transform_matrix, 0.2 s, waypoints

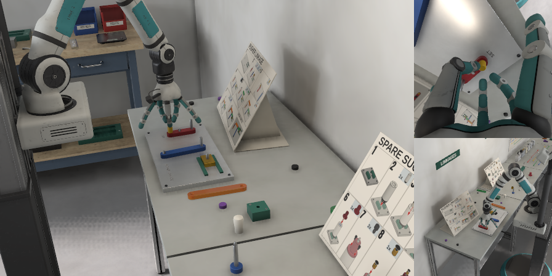R 439 189 71, 0 0 -100, 19 98 0, 28, tips 0 -22 147, 101 -33 139, 13 18 146, -13 18 147, -102 -33 138. Base. Camera 157 -1525 803, 21 88 -42, 96 -26 -7
matrix: -0.981 0.193 0.003 0.439 0.193 0.981 0.001 0.189 -0.003 0.002 -1.000 0.071; gripper: 0.028; thumb: 0.000 -0.022 0.147; index: 0.101 -0.033 0.139; middle: 0.013 0.018 0.146; ring: -0.013 0.018 0.147; little: -0.102 -0.033 0.138
base: 0.000 0.000 0.000

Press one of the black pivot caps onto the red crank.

matrix: -0.983 0.184 0.000 0.458 0.184 0.983 0.000 0.229 0.000 0.000 -1.000 0.088; gripper: 0.035; thumb: 0.000 -0.025 0.147; index: 0.111 -0.036 0.131; middle: 0.014 0.020 0.147; ring: -0.015 0.021 0.147; little: -0.111 -0.036 0.130
